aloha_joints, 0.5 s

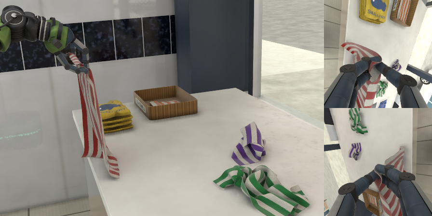R joints -35 -25 143 -48 -58 -138, 423 -130 387, 56 -8 -82, -82 7 -57, 0, tips 0 -5 146, 12 3 146, -12 6 147. L joints -36 -26 143 -50 -60 -136, 420 136 386, 56 9 -82, 82 9 57, 0, tips 0 3 145, 12 -4 146, -12 -4 148. Torso joints 840. Base. Camera 255 -1395 644, 30 91 -30, 94 -33 -5
[-0.627, -0.448, 2.490, -0.879, -1.045, -2.372, 0.00, 0.000, 0.003, 0.145, 0.012, -0.004, 0.146, -0.012, -0.004, 0.148, -0.611, -0.444, 2.489, -0.845, -1.019, -2.407, 0.00, 0.000, -0.005, 0.146, 0.012, 0.003, 0.146, -0.012, 0.006, 0.147, 0.840, 0.000, 0.000, 0.000]

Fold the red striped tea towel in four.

[-0.634, -0.436, 2.486, -0.877, -1.060, -2.382, 0.00, 0.000, -0.022, 0.130, 0.012, 0.014, 0.137, -0.012, 0.018, 0.136, -0.598, -0.447, 2.490, -0.833, -1.009, -2.414, 0.00, 0.000, 0.020, 0.130, 0.012, -0.016, 0.136, -0.012, -0.015, 0.136, 0.840, -0.053, 0.078, -0.003]
